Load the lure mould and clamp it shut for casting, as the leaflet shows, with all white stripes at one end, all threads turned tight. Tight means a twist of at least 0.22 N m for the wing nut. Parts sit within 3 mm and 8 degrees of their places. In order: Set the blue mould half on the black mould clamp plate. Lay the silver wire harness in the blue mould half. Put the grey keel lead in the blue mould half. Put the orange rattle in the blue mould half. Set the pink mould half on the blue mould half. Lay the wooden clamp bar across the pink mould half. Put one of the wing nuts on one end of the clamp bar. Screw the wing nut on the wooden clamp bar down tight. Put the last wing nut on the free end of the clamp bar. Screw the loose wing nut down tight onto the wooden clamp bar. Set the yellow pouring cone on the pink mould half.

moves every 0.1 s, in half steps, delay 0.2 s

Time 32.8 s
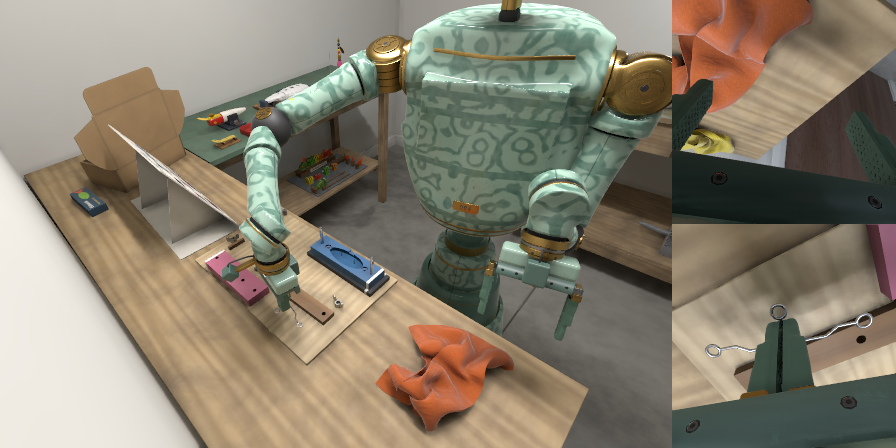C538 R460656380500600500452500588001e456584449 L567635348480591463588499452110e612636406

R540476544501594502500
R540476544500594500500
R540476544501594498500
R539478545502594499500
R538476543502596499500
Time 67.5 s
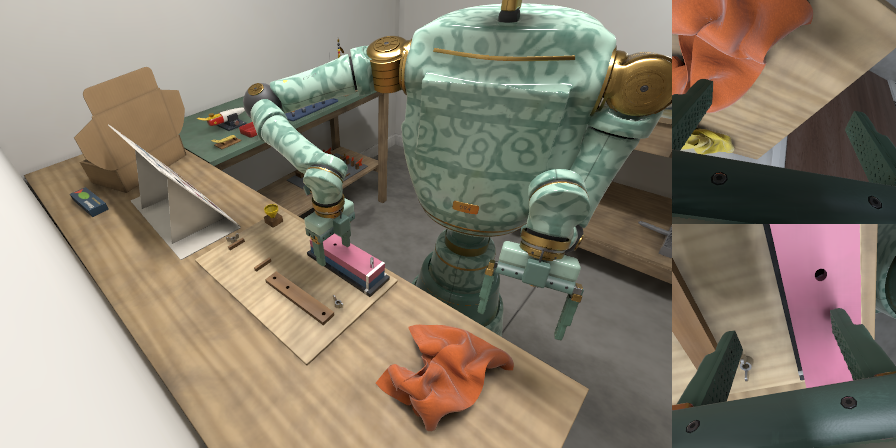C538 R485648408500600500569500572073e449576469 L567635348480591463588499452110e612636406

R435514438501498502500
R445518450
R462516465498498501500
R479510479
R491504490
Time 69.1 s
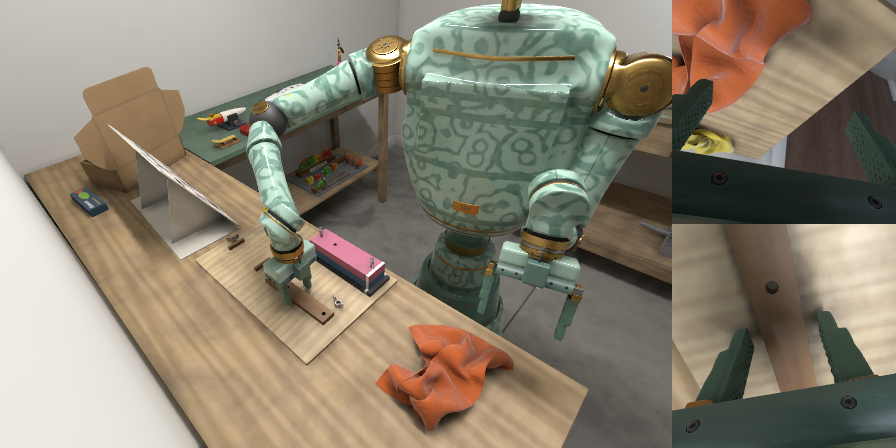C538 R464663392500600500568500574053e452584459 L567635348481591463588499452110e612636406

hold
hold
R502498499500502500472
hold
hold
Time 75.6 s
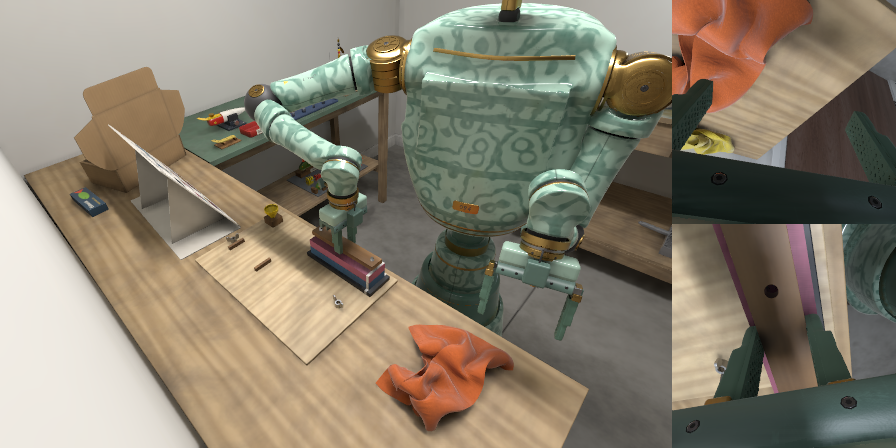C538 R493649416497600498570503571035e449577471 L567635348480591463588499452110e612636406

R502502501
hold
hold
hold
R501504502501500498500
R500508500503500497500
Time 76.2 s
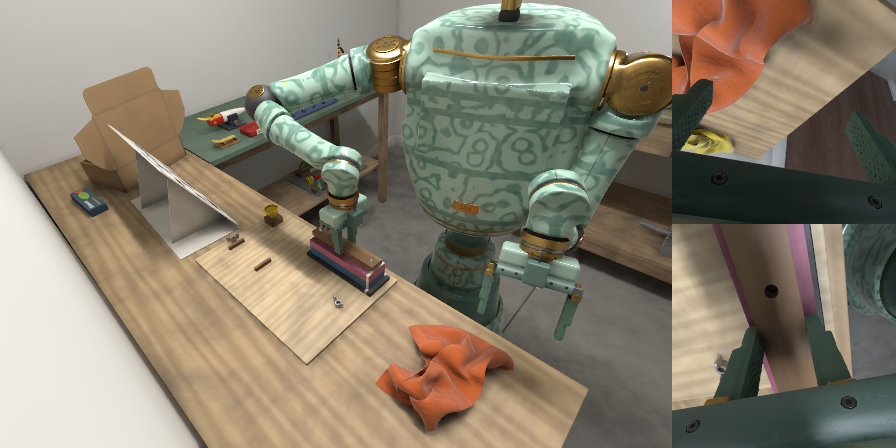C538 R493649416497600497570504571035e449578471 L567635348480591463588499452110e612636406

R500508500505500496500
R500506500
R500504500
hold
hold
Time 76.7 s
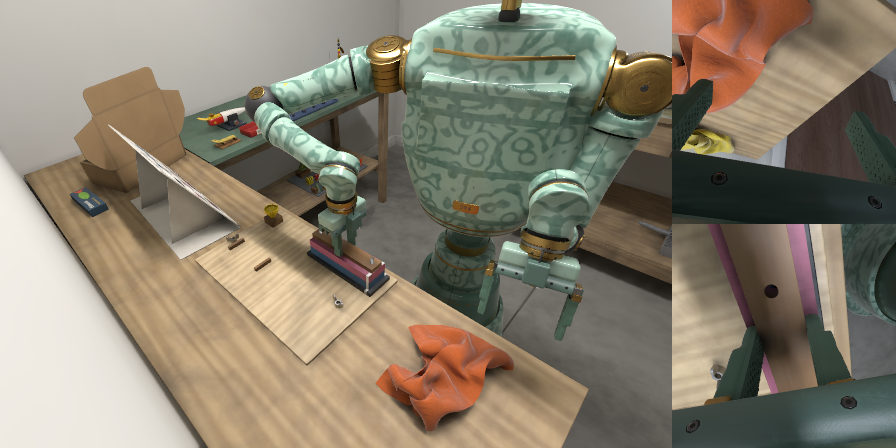C538 R493651416500600500570500571035e449578470 L567635348480591463588499452110e612636406

R500500500500500500517
hold
hold
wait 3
R499486498
R500472492
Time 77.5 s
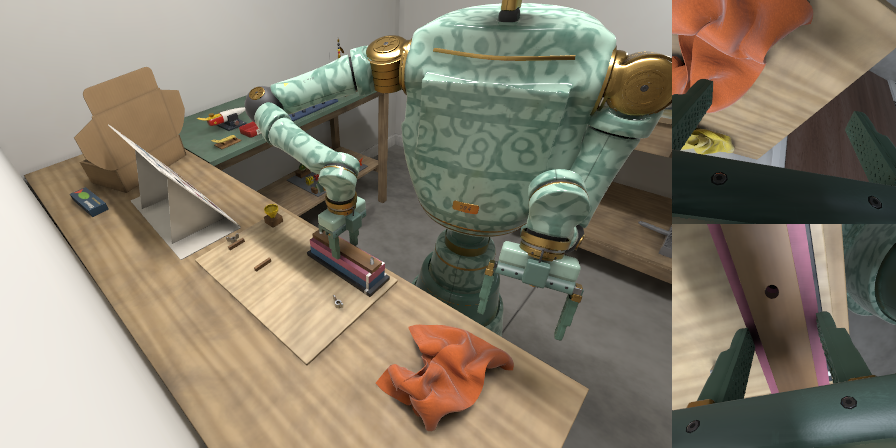C538 R493651416500600500570500571052e449578470 L567635348480591463588499452110e612636406

R496470474500504500500
R492476452500506500500
R488486426500510500500
R486496410500512500480
R487506416500512500500
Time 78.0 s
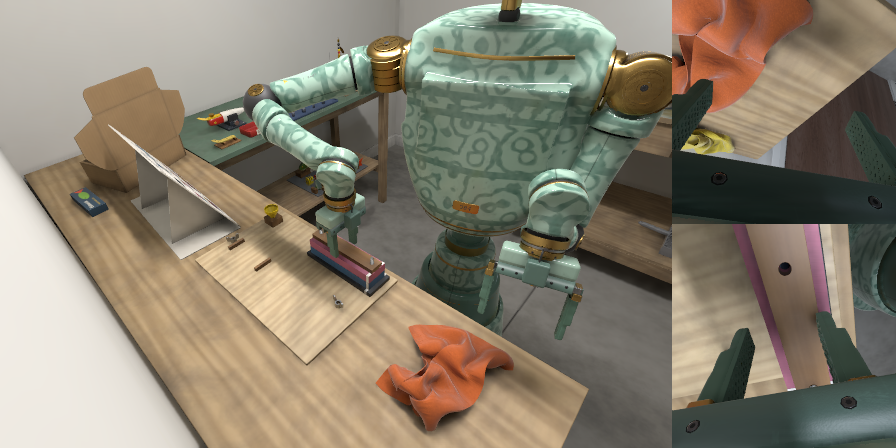C538 R492646411500600500572500569052e449576467 L567635348480591463588499452110e612636406

R489514430500510500500
R491530442498508501500
R492544452498506501500
R494540466498504501500
R496526480
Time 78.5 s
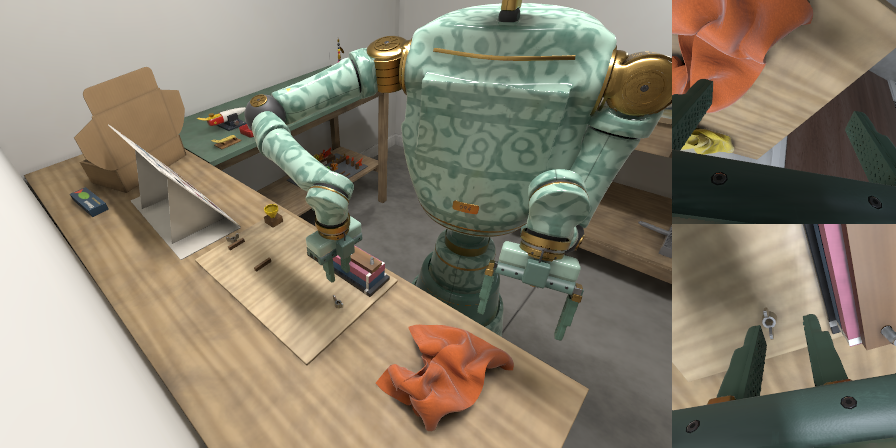C538 R489648391500600501578499562032e453578452 L567635348481591463588499452110e612636406

R500512492
hold
hold
hold
R500512500500502500500
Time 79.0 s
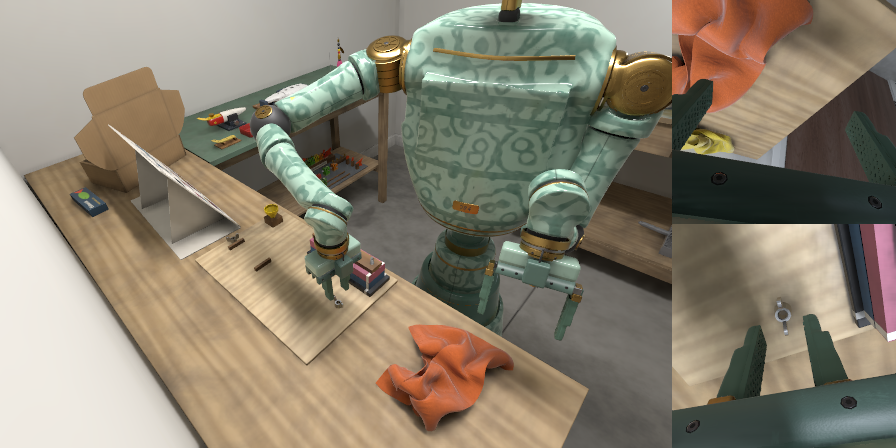C538 R488654386500600500579500561032e456582448 L567635348480591463588499452110e612636406

R499524498500504500500
R499538498
R500544500
R501538502
R501524502
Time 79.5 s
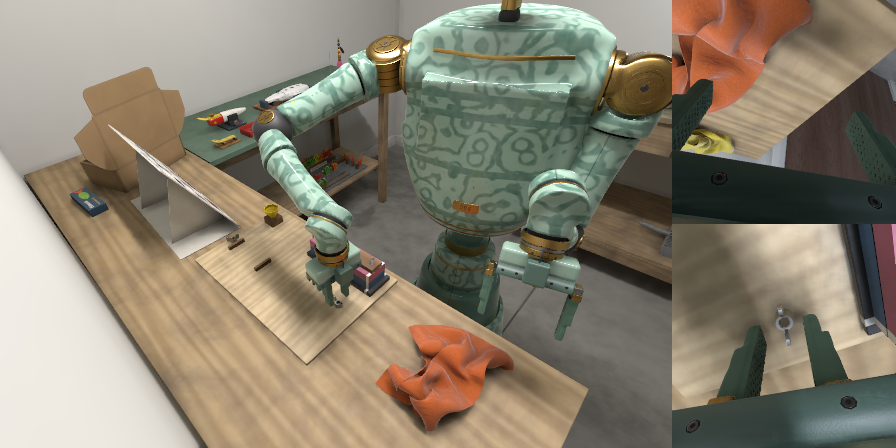C538 R488660386500600500580500559032e457585447 L567635348480591463588499452110e612636406

hold
hold
hold
R500500500500500500468
hold
hold
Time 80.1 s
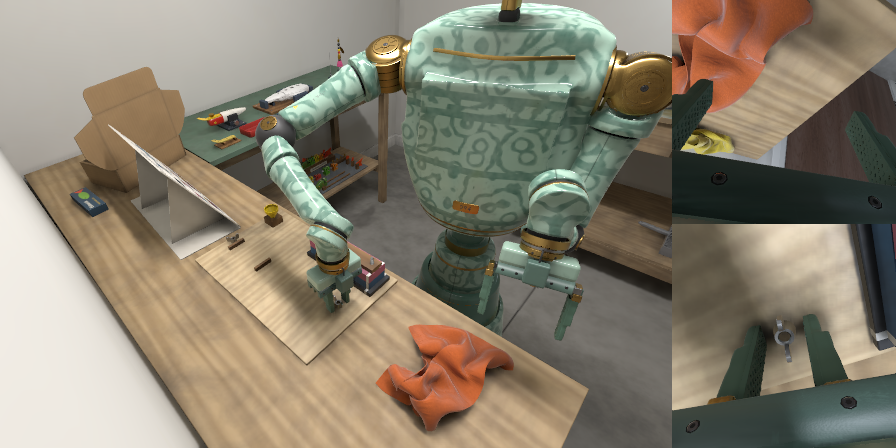C538 R488665386500600500580500560032e458588447 L567635348480591463588499452110e612636406

hold
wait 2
R502484501500498500500
R503468503500494500500
R506458505500478500500
R509458508500458500500
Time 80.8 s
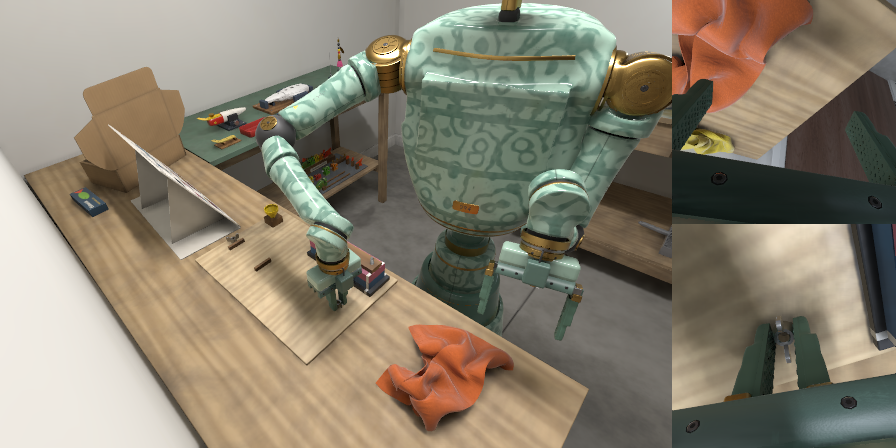C538 R488664386500600500580500560017e458587447 L567635348480591463588499452110e612636406

R515460514500436500500
R518462518500420500500
R521464521500410500500
R523464520500408500500
R521464521500408500500
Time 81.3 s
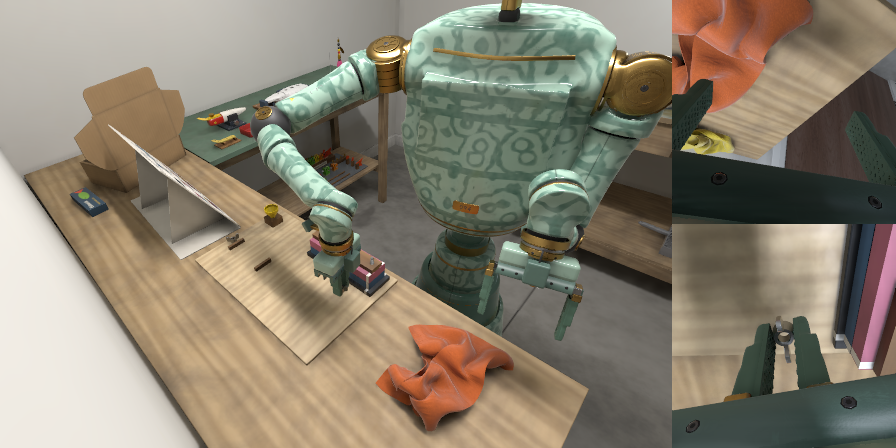C538 R491654388500600500547500588017e455583449 L567635348480591463588499452110e612636406

R521464521502408499500
R521464521502406499500
R523466520500406500500
R523472520499408498500
R521480521499408498500
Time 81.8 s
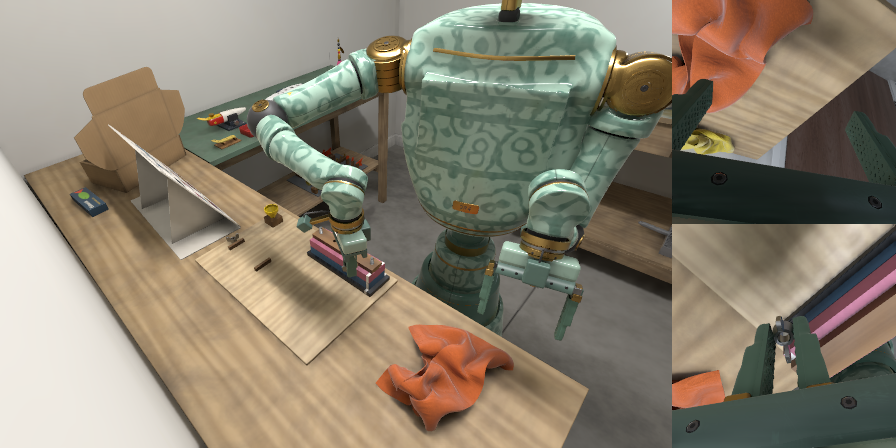C538 R496644394500600500465500594017e454580451 L567635348480591463588499452110e612636406

R521488521500406500500
R521492521500406500500
R523494520500406500500
R523496520500410500500
R520496517500416500500
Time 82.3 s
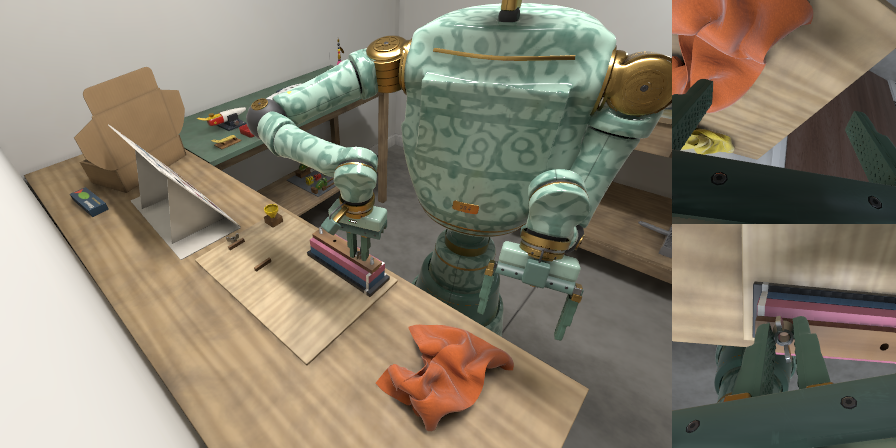C538 R502640399500600500407500536017e454580452 L567635348480591463588499452110e612636406

R517496516501424498500
R512498513501446498500
R507498508500468500500
R503498503500486500500
hold
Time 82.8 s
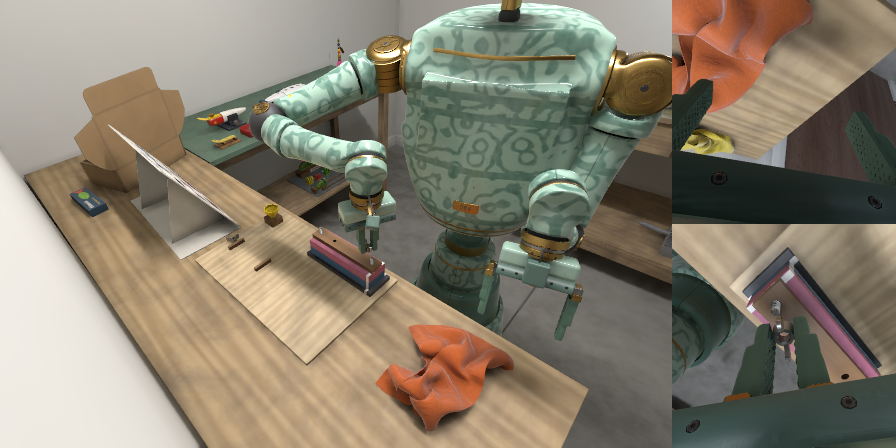C538 R507639403500600500405500468017e454582452 L567635348480591463588499452110e612636406

R502498499500500500500
hold
R500500500
R503506497
R506512492
R507520489
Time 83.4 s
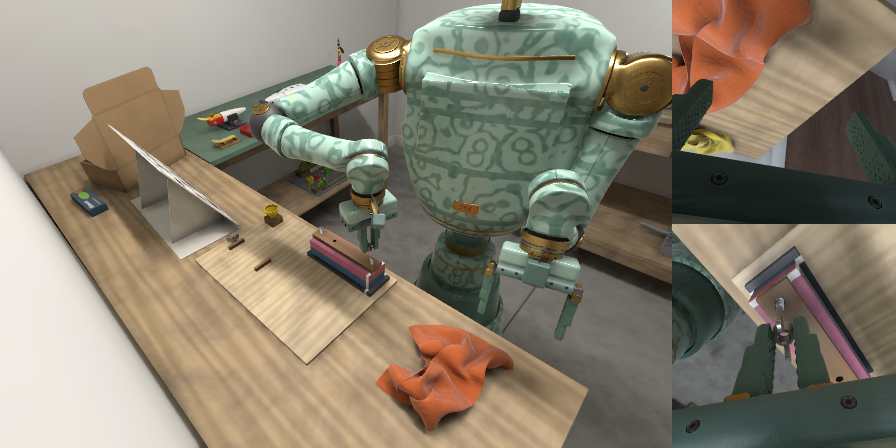C538 R507639403500600500408500462017e454582452 L567635348480591463588499452110e612636406

R507522489
R505518494498498501500
R501512498
hold
hold
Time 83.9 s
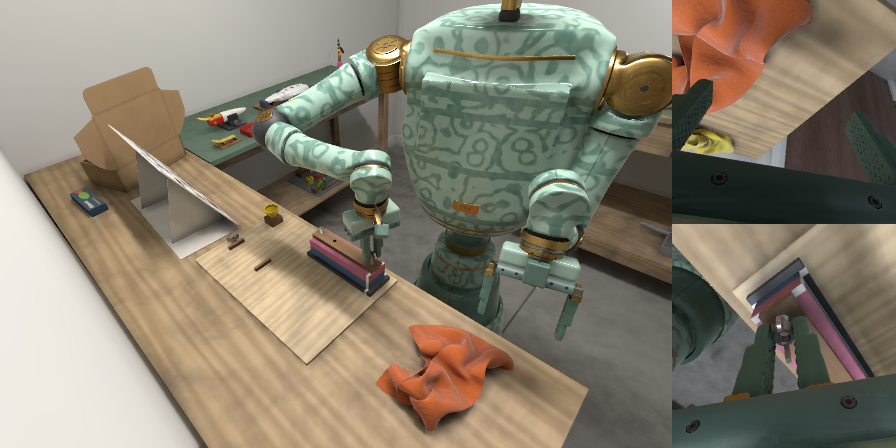C538 R508643401500600500408500462017e456586450 L567635348481591463588499452110e612636406

hold
R501504502
R501510502
R500514500
R502512499500506500500
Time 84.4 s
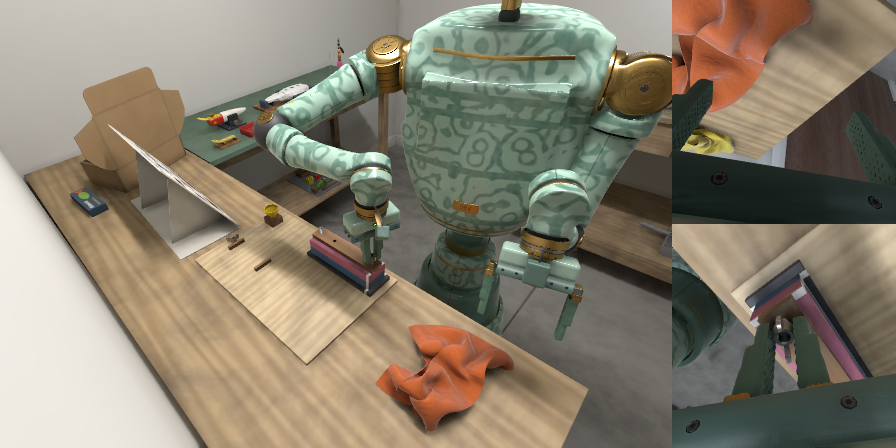C538 R508645401500600500408500461017e456586450 L567635348480591463588499452110e612636406

R502508499500540500500
R500504500500574500500
R500502500500592500500
R500502500500596500500
R500502500500598500500
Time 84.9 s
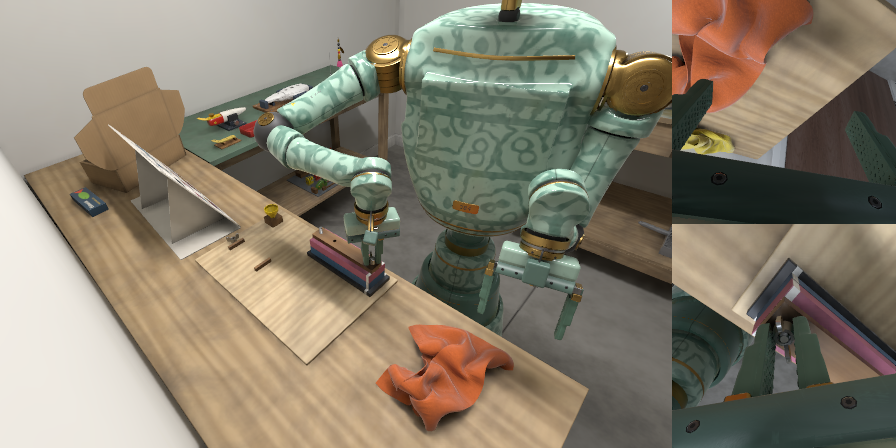C538 R509647401500600500400500495017e456587450 L567635348480591463588499452110e612636406

R500502500500592500500
R500502500500560500500
hold
hold
hold
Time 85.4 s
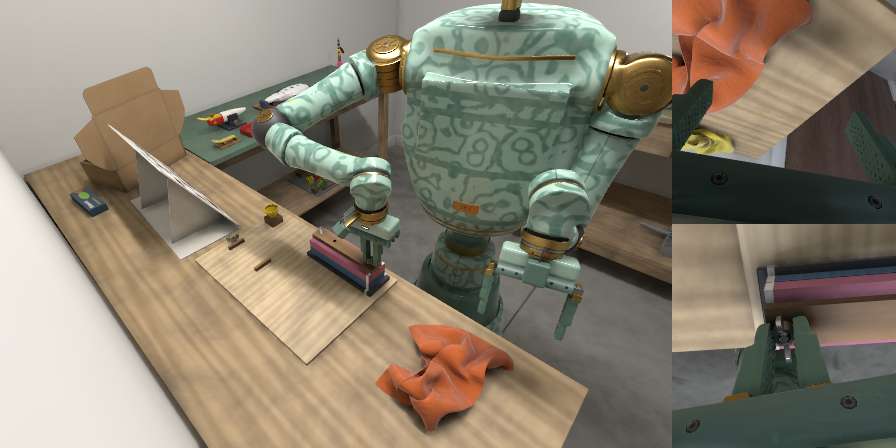C538 R508647401500600500420500560017e456585450 L567635348480591463588499452110e612636406

R500500500
hold
hold
hold
R500500500500500500527
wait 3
R504494499
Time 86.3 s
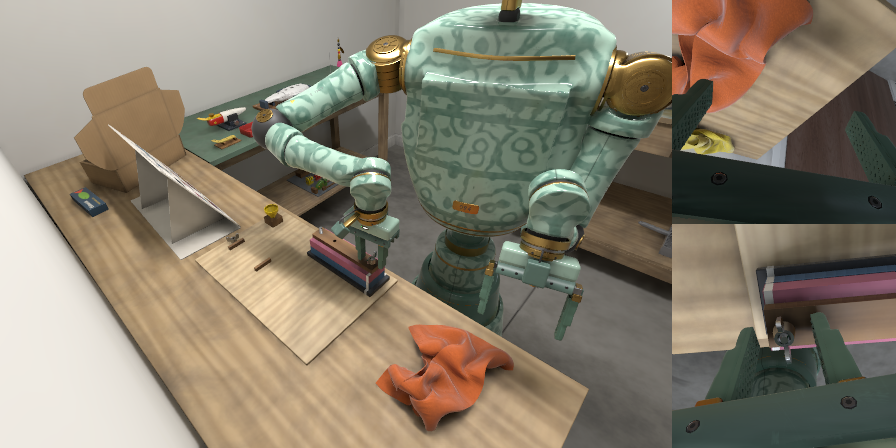C538 R508647401500600500420500560044e456585450 L567635348480591463588499452110e612636406

R511484495
R522480497
R533488513
R541496519
R544500501
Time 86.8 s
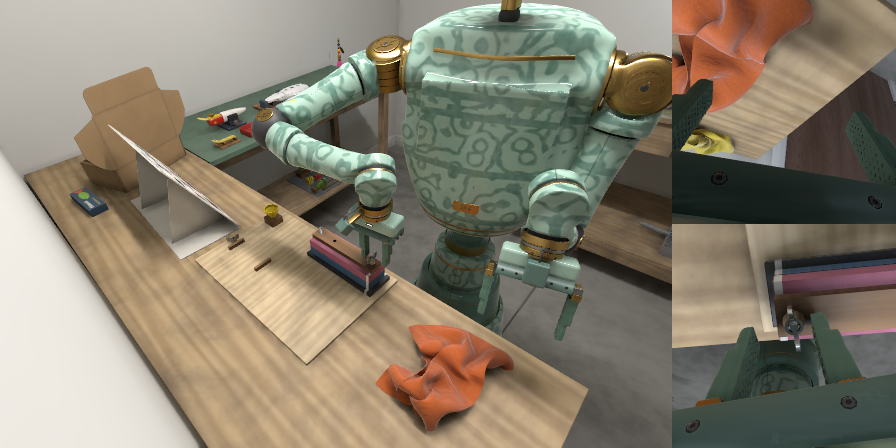C538 R511644401500600500420500560044e456584447 L567635348480591463588499452110e612636406

R535500477
R515500454
R490500447
R465500454
R452498473
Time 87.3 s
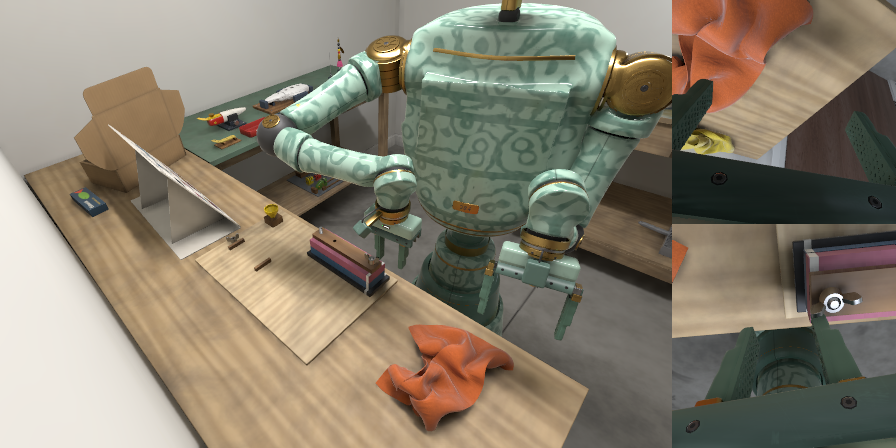C538 R519645396500600500420500560044e461584440 L567635348480591463588499452110e612636406

R450498500500500500500
R464500527
R485500548
R510500555
R535500548
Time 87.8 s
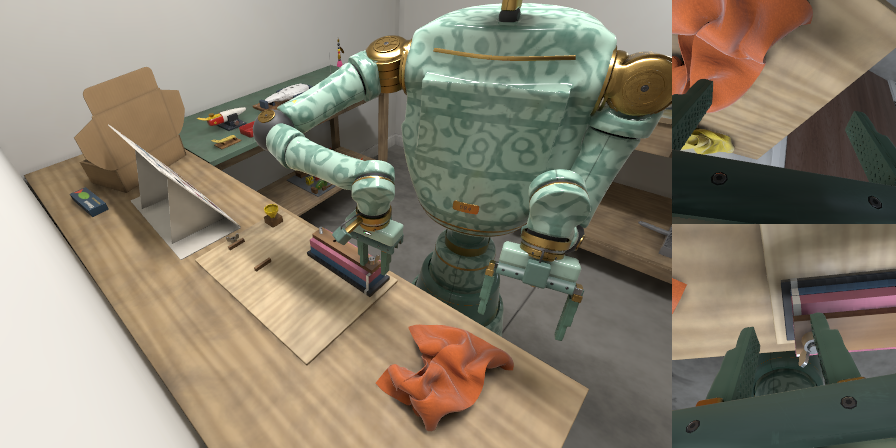C538 R509644395500600500420500560043e458583444 L568635348480591463588499452110e612636406

R550500529
R550500500
R536500473
R513500452
R490500447
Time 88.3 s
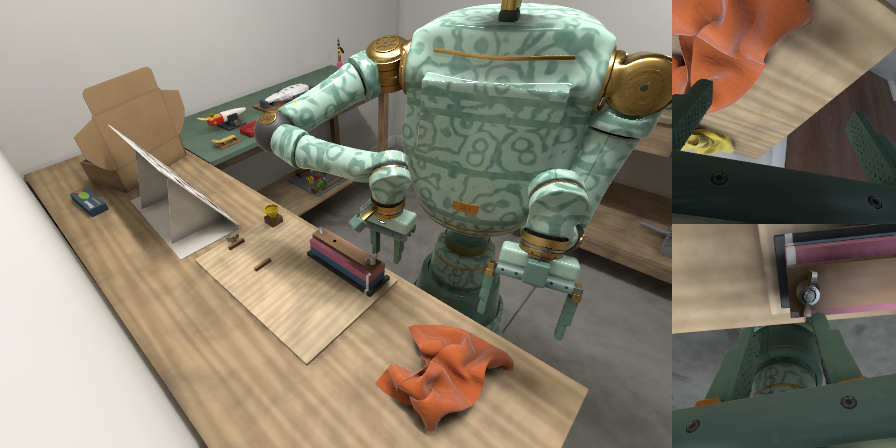C538 R518645402499600500420499560044e458584443 L567635348481591463588499452110e612636406

R465500454
R452500473
R451500502
R464500527
R485498548
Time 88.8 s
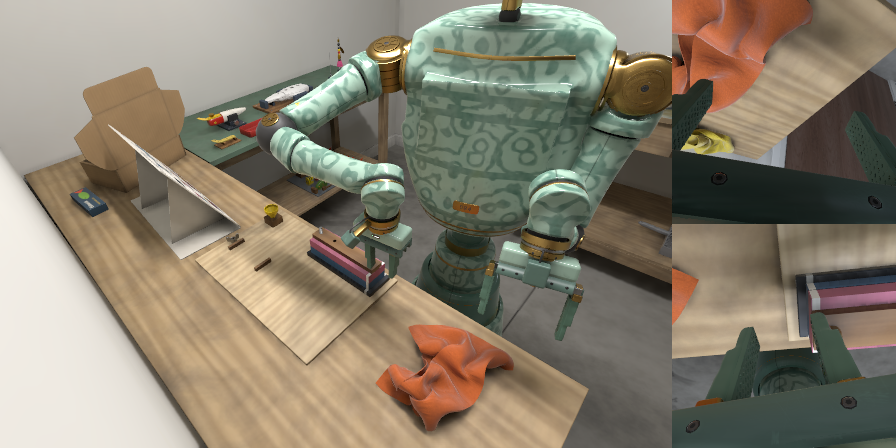C538 R512645392500600501420500560043e460584440 L567635348480591463588499452110e612636406

R510500555
R535500548e502510506
R550500529
R549500498
R538500472
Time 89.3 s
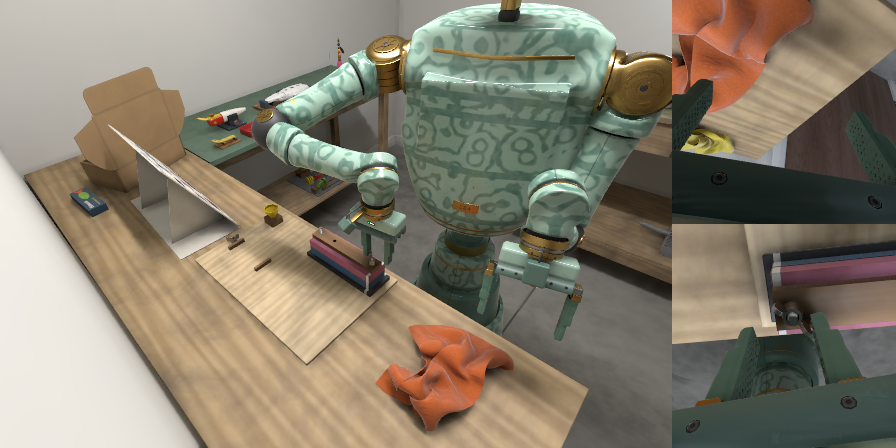C538 R513645403500600500420500560044e457584447 L567635348481591463588499452110e612636406

R515500452
R488500447
R463500455
R452498473
R452500502
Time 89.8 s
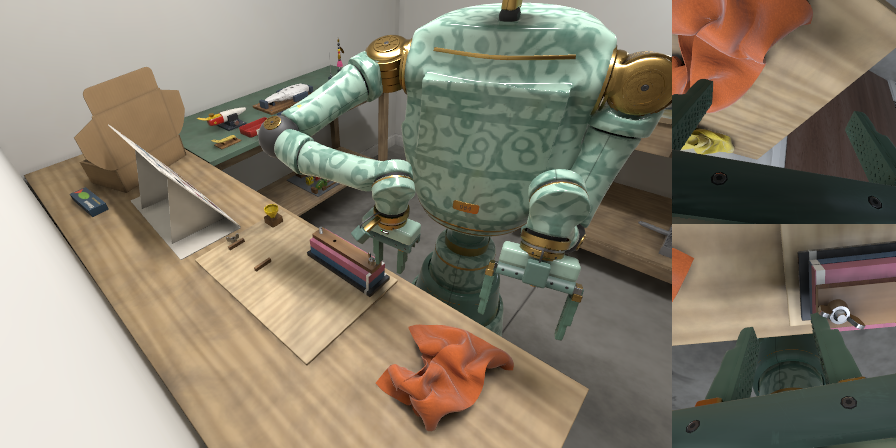C538 R517645394500600501420499560044e461585439 L568635348480591463588499452110e613636406

R465500529
R485500548
R510500553
R535500546
R550500529
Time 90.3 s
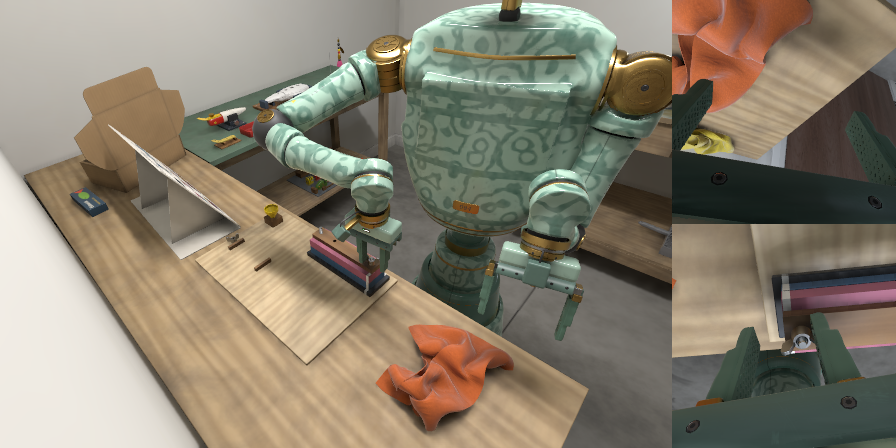C538 R509645398500600500420500560043e457584446 L567635348480591463588499452110e613636406

R550498500
R536500473
R513500452
R489500449
R468498462
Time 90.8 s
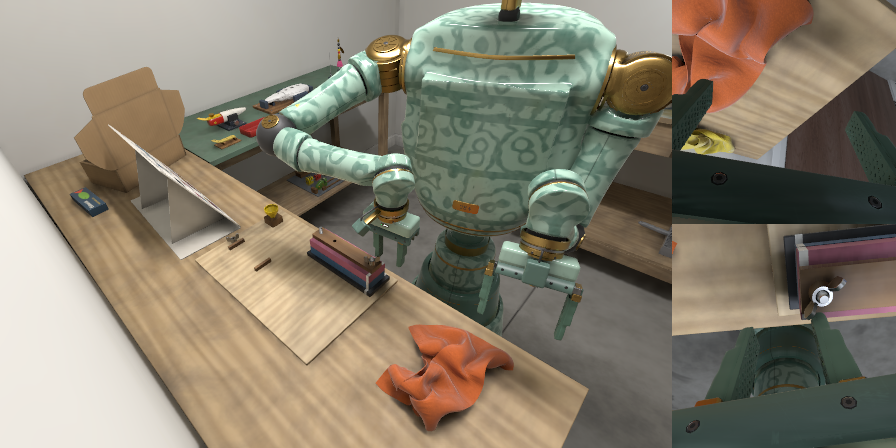C538 R519645399499600500420499560044e460585441 L567635348481591463588499452110e613636406

R460498477
R472500492
hold
R500500500
hold
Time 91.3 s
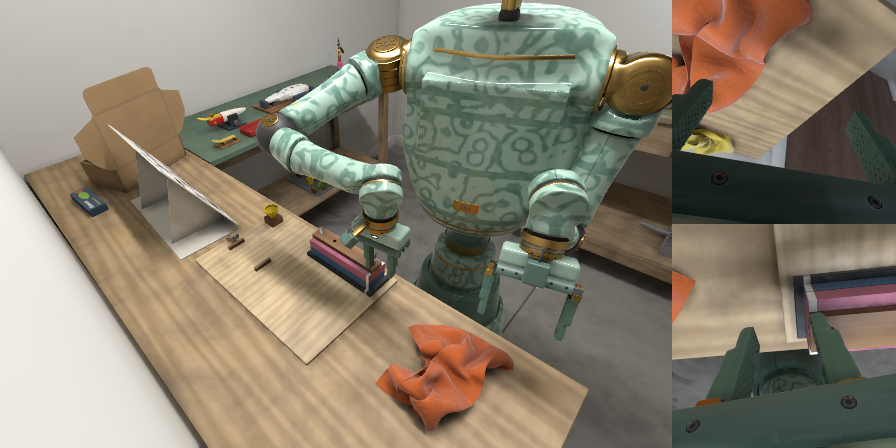C538 R512645392500600500420500560043e460584441 L567635348480591463588499452110e613636406

R500494500
R501482502
R496476514
R480486546
R473502562
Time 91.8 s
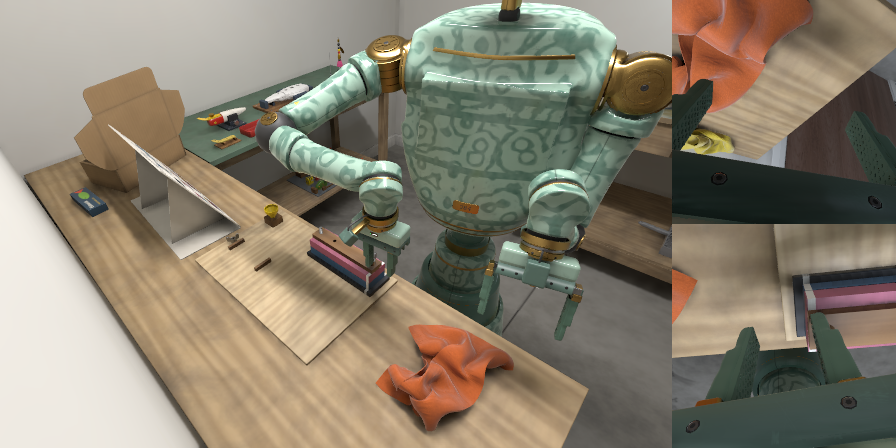C538 R512643392500600500420500560043e460583441 L567635348480591463588499452110e613636406

R482522545
R494532514
R500528500
R502516499
hold
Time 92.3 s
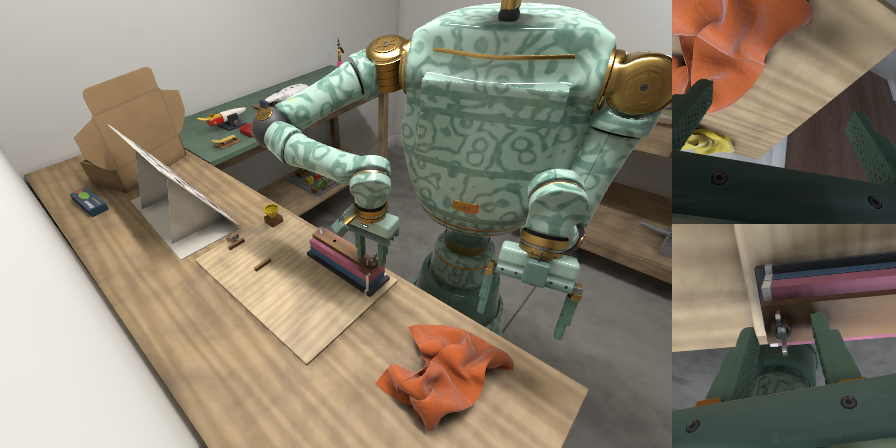C538 R508647401500600500420500560044e456584450 L567635348480591463588499452110e613636406

R500500500
R499498498500500500460
R499498498500500500460
R500500500500500500460
R501500502500500500491
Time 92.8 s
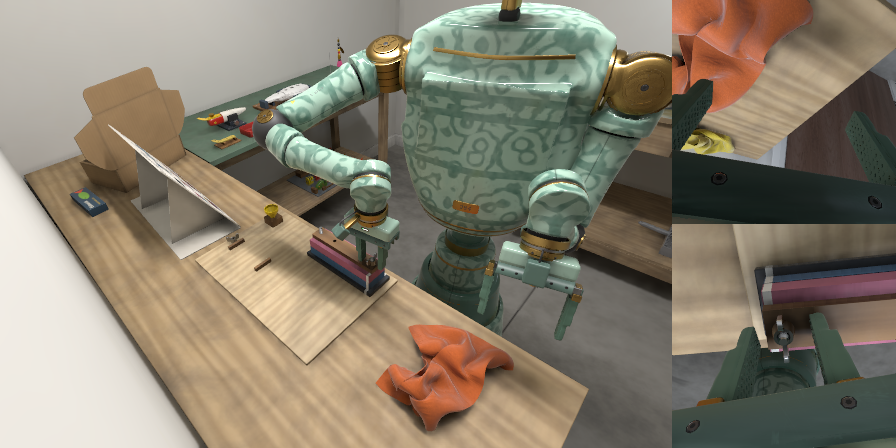C538 R508648401500600500420500560026e456585450 L567635348480591463588499452110e613636406

R501500502500500500492e501508504
R501500502500500500492
hold
hold
hold
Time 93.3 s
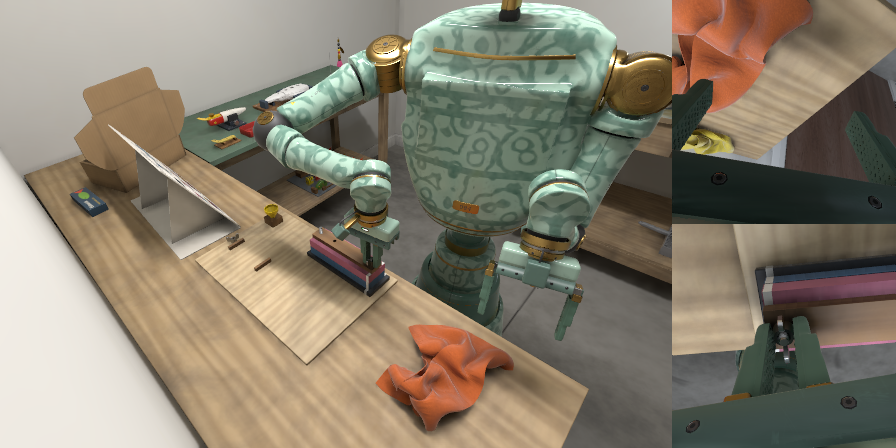C538 R508648401500600500420500560016e456586450 L567635348480591463588499452110e613636406

hold
R501500502500540500500
R501500502500578500500
R501500502500596500500
R501500502501596502500
R501500502501596502500
R501500502502596499500
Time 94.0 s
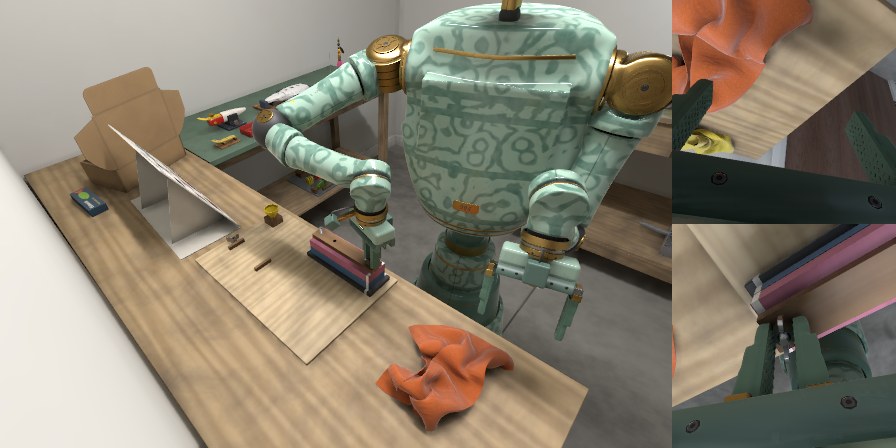C538 R508648401500600500462500592016e456585450 L567635348480591463588499452110e613636406

R501500502502598499500
R501500502502598499500
R501498502502596501500
R501498502501594502500
R501498502500578500500
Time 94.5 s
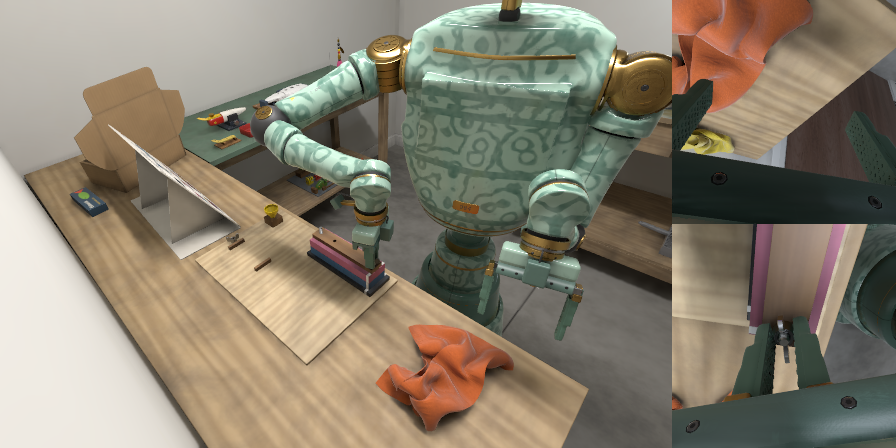C538 R508648401500600500546500589017e456583449 L567635348480591463588499452110e613636406

R501498502500560500500
R501498502500550500500
R501498502502548499500
R501498502502548499500
R501498502500548500500
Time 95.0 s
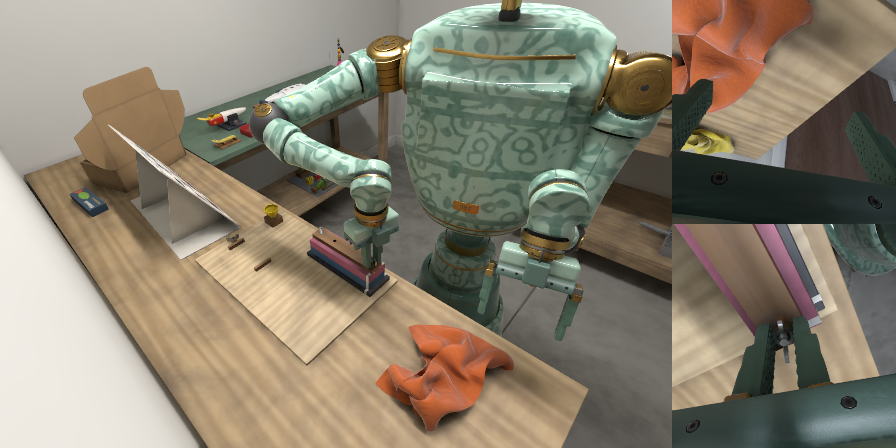C538 R509648401500600500589500546017e455581448 L567635348480591463588499452110e613636406

R500498500500550500500
R500498500500550500500
R500498500500548500500
R500500500500546500500
R500500500500548500500
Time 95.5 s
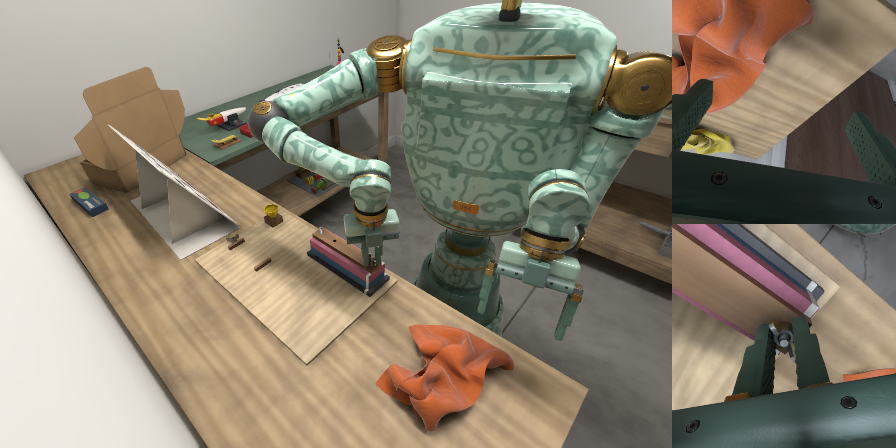C538 R509648401500600500600500504016e455580448 L567635348480591463588499452110e613636406

R500500500501550502500
R500500500501550502500
R500500500500548500500
R501500502500536500500
R501500502500524500500e499506502
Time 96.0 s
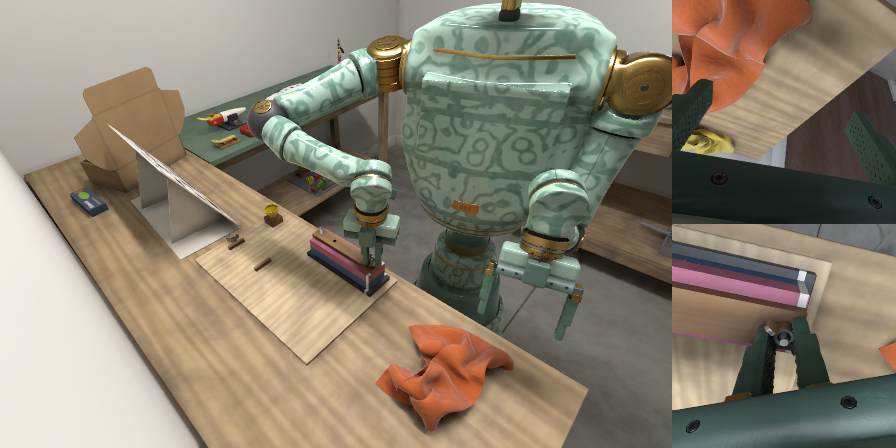C538 R509648401500600500593500463016e455579447 L567635348480591463588499452110e613636406

R500500500500500500500
hold
hold
hold
hold
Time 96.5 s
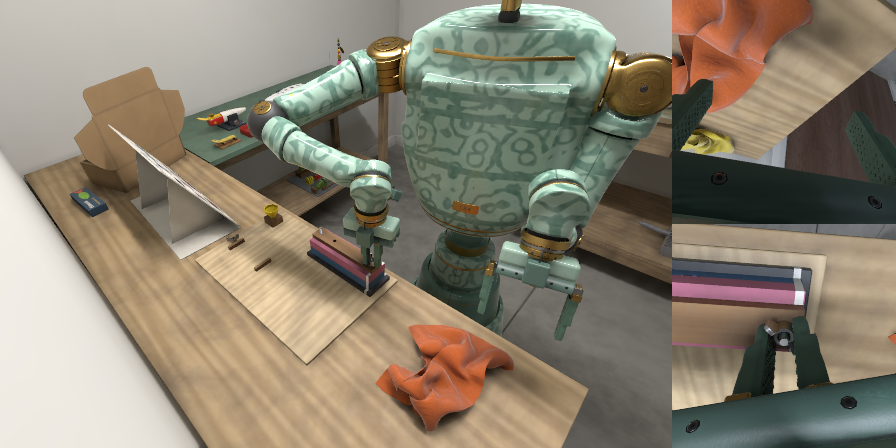C538 R509648401500600500589500454016e455579447 L567635348480591463588499452110e612636406

R501500502500498500528
hold
R500498500500500500500
R500498500
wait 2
R500484500
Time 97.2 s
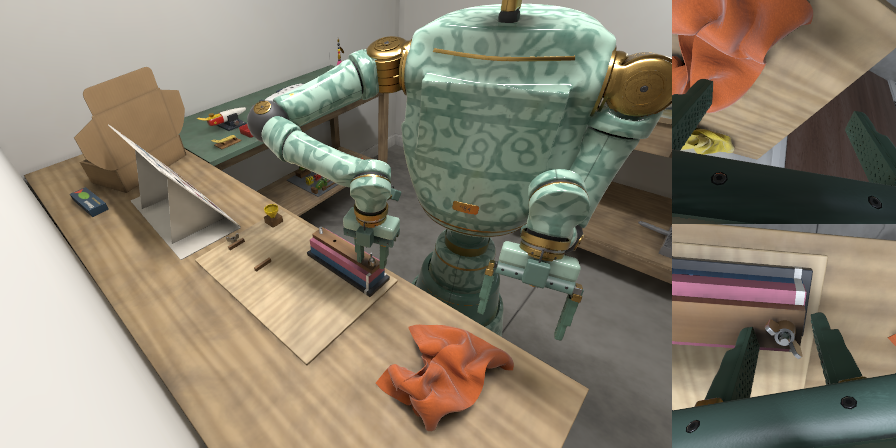C538 R508648401500600500589500455044e455579447 L567635348480591463588499452110e612636406

R498468501499500502500
R487456506499502502500
R471456515499506502500
R444470529497510505500
R418490541497514505472
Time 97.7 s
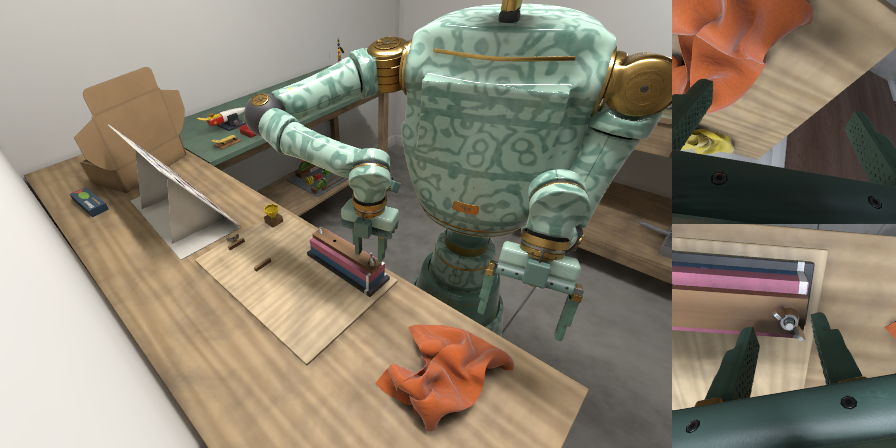C538 R507641402499600499589501454044e454576448 L567635348480591463588499452110e612636406

R404504548495518506500
R398510550495520506500
R397514552496520507500
R397516552496520507500
R398516550494518508500
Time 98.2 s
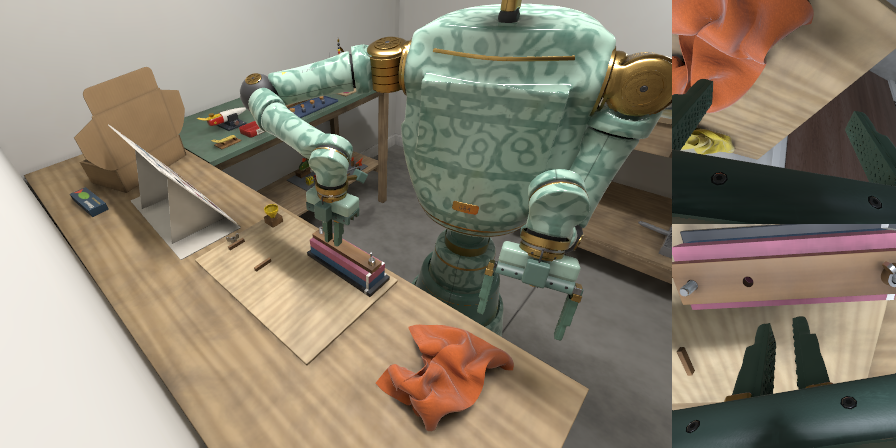C538 R484640413494600496581503441016e448571471 L567635348480591463588499452110e612636406

R398514550494518508500
R398514550493518506500
R396514550493520506500
R397516552493520506500
R397516552495518506500
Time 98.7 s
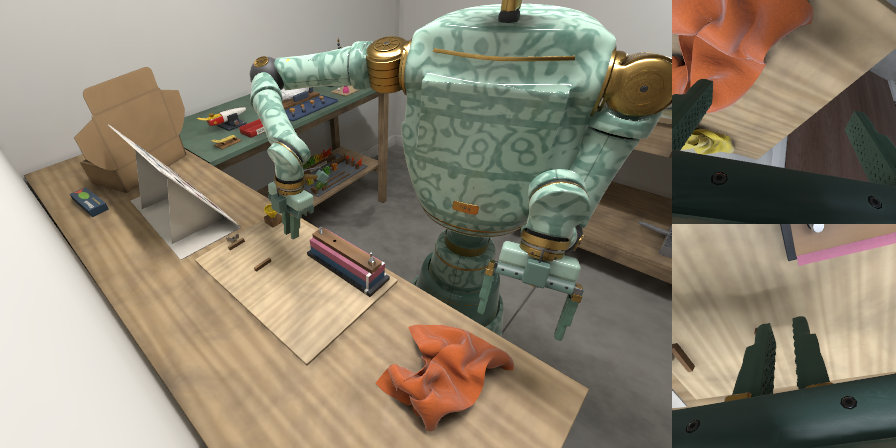C538 R457644427487599492569503428016e449568496 L567635348480591463588499452110e612636406

R399514551495518504500
R398514550495518504500
R400514549494518502500
R406514547496518501500
R422512540498516501500
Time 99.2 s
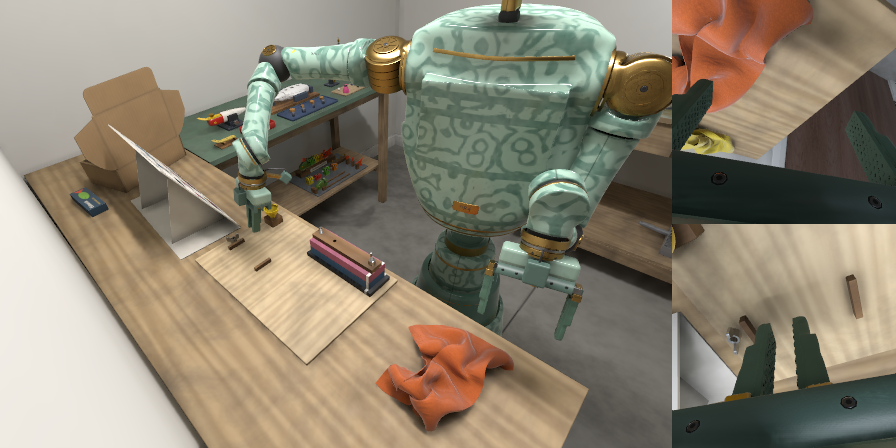C538 R430649440483598490556502417016e454565509 L567635348480591463588499452110e612636406

R446510529498510501500
R471512515498506501500
R491518505
R500514500
hold
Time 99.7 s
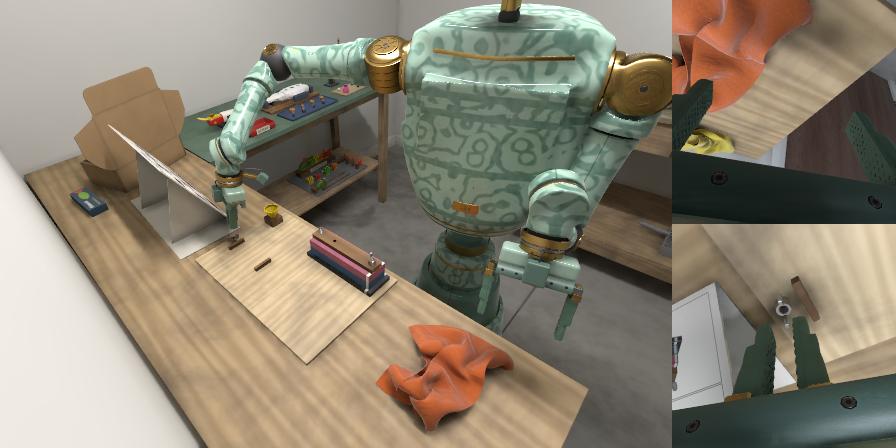C538 R415652448482598490547500412016e454564511 L567635348480591463588499452110e612636406

hold
hold
hold
R502508501500498500500
R505518503
R507530504500498500500
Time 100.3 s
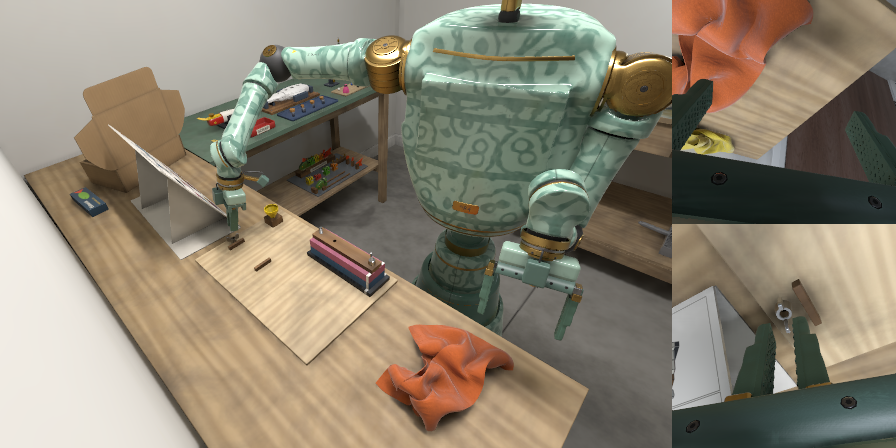C538 R415654448482598490548500412016e454565510 L567635348480591463588499452110e612636406

R507536504
R505530503
R502518501
hold
hold
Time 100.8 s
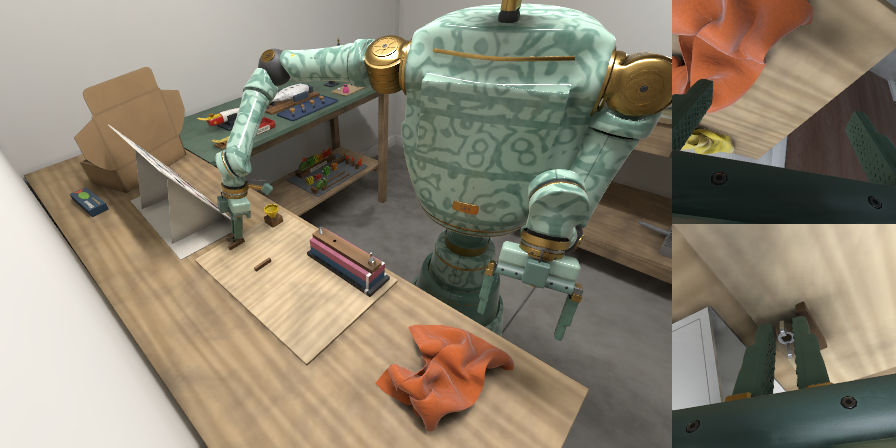C538 R416661449482598490549500413016e453567508 L567635348481591463588499452110e612636406

R500500500500500500484
hold
hold
hold
hold
